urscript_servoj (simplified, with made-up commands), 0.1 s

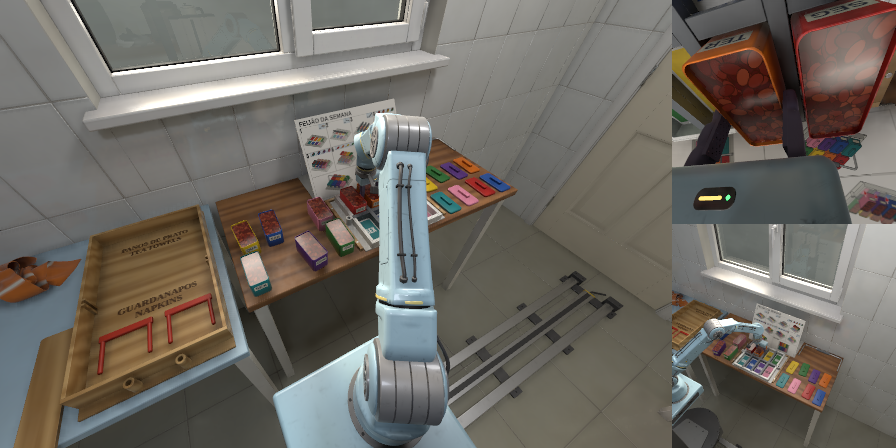R joints 30 51 6 75 -23 64 -40, 614 -278 58, -1 1 -100, 1 100 1, 53. Torso joints 472. Base. Camera 11 148 660, 61 -32 -72, -46 -89 0
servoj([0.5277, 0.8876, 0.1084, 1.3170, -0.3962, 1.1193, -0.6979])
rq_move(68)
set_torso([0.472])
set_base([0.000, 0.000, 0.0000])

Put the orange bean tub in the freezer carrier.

servoj([0.5279, 0.8889, 0.1085, 1.3175, -0.3957, 1.1174, -0.6974])
rq_move(14)
set_base([0.000, 0.000, -0.0001])
